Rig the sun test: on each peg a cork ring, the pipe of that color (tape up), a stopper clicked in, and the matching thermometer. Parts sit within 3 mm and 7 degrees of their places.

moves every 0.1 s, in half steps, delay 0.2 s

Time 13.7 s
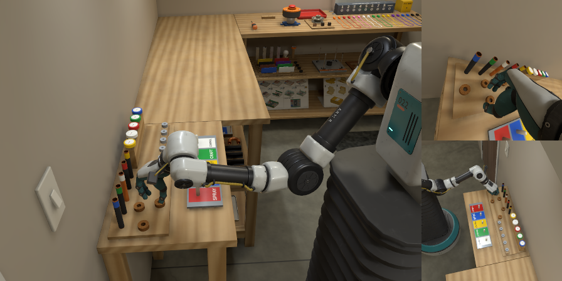C535 R456677431500600500413500549036t515522624i524572626m506573625r490540566l478539559e556648426

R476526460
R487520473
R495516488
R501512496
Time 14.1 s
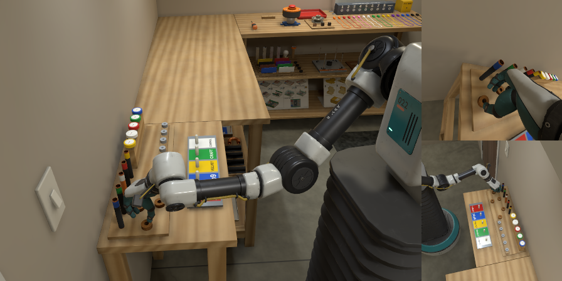C535 R449683421500600500413500549036t515522624i524572626m506573625r490540566l478539560e551642421

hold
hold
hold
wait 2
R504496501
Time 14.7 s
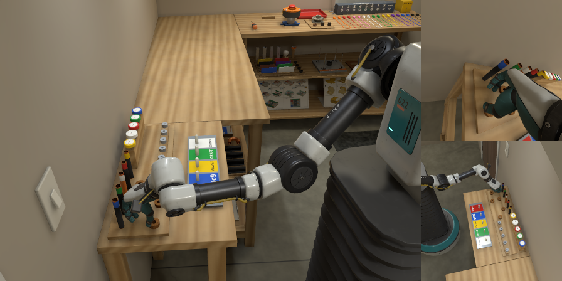C535 R449685421500600500413500549036t515522624i524572626m506573625r490540566l478539560e550641421

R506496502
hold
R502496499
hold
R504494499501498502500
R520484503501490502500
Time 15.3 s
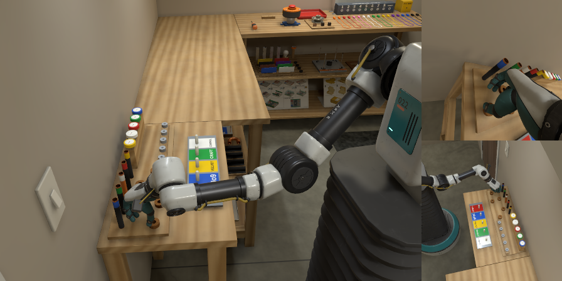C535 R449685421500600500413500549036t515522624i524572626m506573625r490540566l478539560e551642421

R535476508500482500500
R541482509500480500500
R535500508500484500500
R522512504501490498500
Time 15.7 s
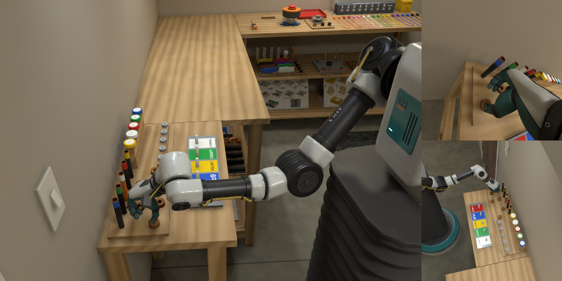C535 R453683422499600500409499541036t515522624i524572626m506573625r490540566l478539560e554645421

R508512502
R500508500
R501502498
hold
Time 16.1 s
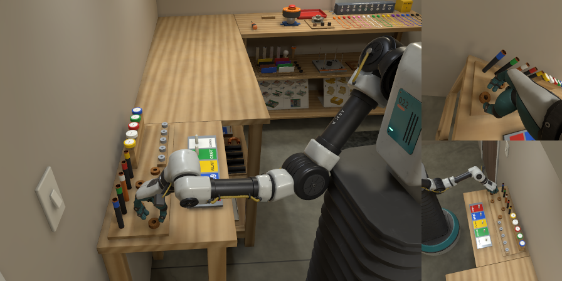C535 R457685423500600500407500535036t515522624i524572626m506573625r490540566l478539560e559649423

hold
R502512499
R502526499t500505500i500494500m500495500
R502526501
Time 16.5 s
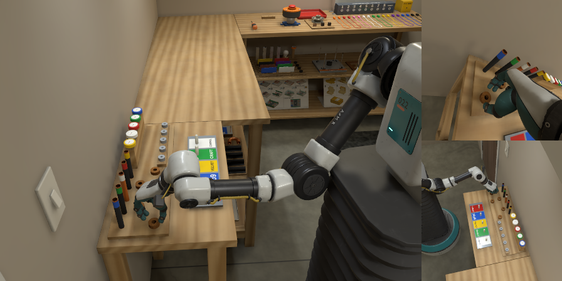C535 R457685423500600500407500536036t515522624i524572626m506573625r490540566l478539560e559649423

R501512498i500494500m500495500
R501502498t500504500i500494500m500495500
Rt500499500i500499500m500495500
Rm500495500
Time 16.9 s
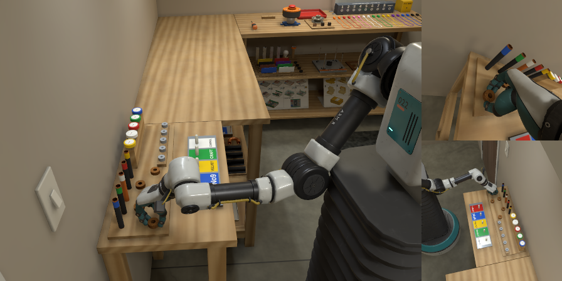C535 R457690423500600500407500536027t515525625i524567626m506568625r490540566l478539560e559650423

Rt501505499i499496499m500499499r500500499
R508498502t501507499r500500497l501500498
R524490519i500495499
R545480541t500506499i500496499r500500497l501500497
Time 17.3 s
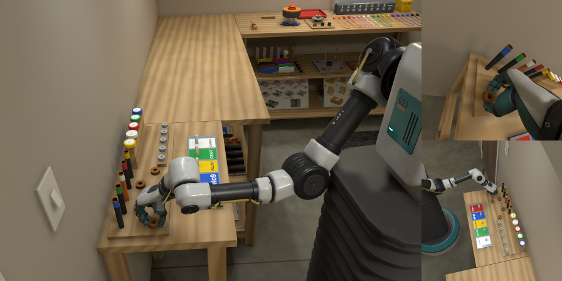C535 R457690423500600500407500536026t515524625i524565626m506565625r490540566l478539560e559650423

R562468561m500498500r500501498
R574462570
R577460575r500501498l500501498
R575462573
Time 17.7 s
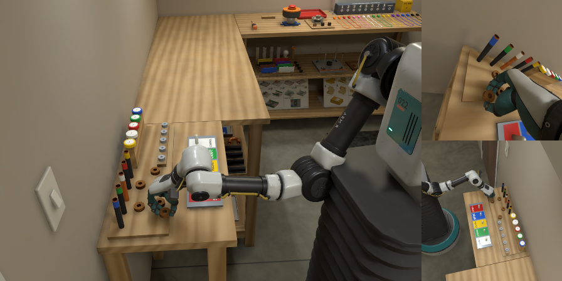C535 R466686433499600500407499536025t514526625i524565626m506566625r490540563l479539556e566655427

R569464567
R562470561
R551480549502500501500
R538492535
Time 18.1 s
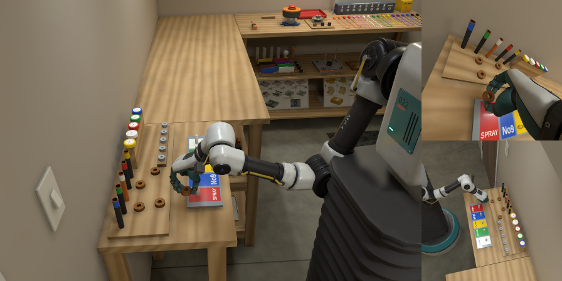C535 R481679447499600500407499536025t514525625i524565626m506565626r490541561l479540555e576662437

R522502519
R509508507
R502508501
R501502498
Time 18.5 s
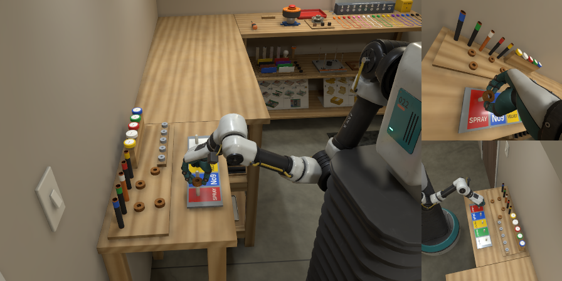C535 R488679454499600500407499535025t514525625i524565626m506565626r490541561l479540555e583664445

hold
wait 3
R499498498
hold
hold
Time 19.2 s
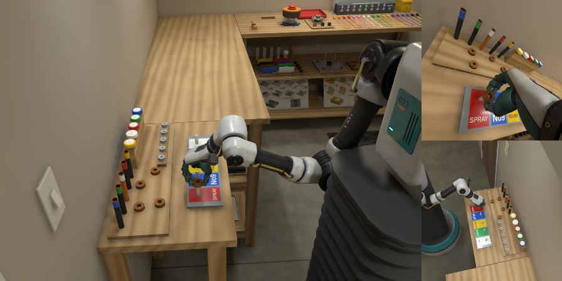C535 R487680454499600501407499536025t514525625i524565626m506565626r490541561l479540555e583664445

hold
R503500497
R503506497
R503512497
R502518499
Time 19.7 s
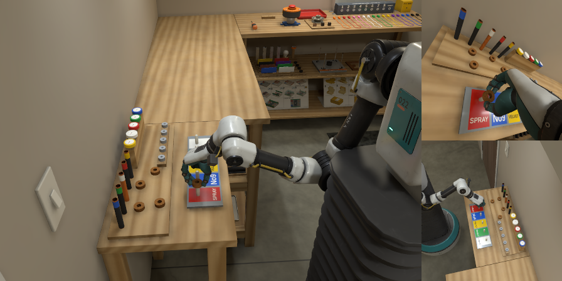C535 R487680454499600501407499536025t514525625i524565626m506565626r490541561l479540555e583664445

R502532499t502505499i499496499m500499499
R501542498
R501536498
R501522498
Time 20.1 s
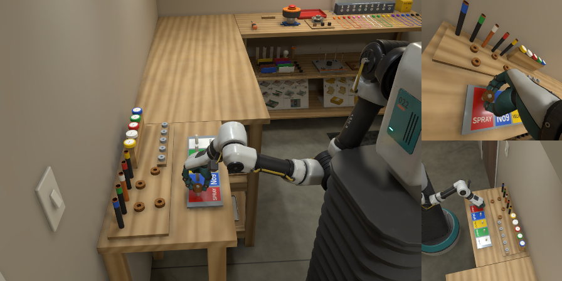C535 R487686454499600501407499536025t515525625i524565626m506565625r490541561l479540555e585665445

hold
hold
hold
R501500498t500503500i500498500
